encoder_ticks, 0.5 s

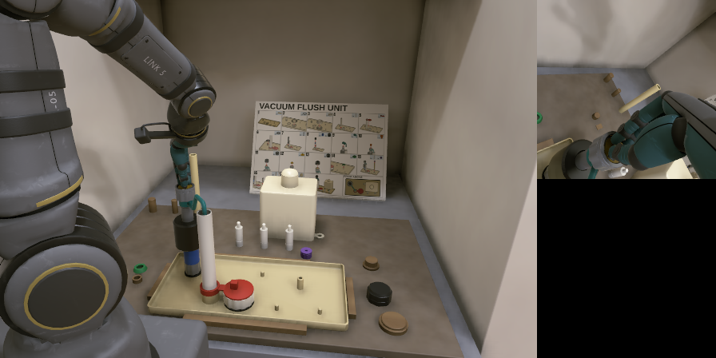R joints 51 -5 42 129 48 32 -71, 436 16 239, 0 0 -100, 90 44 0, 1, tips 13 31 105, 18 44 106, 3 45 106. Torso joints 573. Base. Camera -222 -237 541, 91 12 -40, 13 -99 0
2632,1986,2522,3516,2598,2417,1238,1,13,31,105,18,44,106,3,45,106,573,0,0,2048

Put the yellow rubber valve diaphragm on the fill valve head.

2633,1974,2520,3509,2591,2433,1251,12,13,24,105,18,52,106,3,53,106,573,0,0,2048
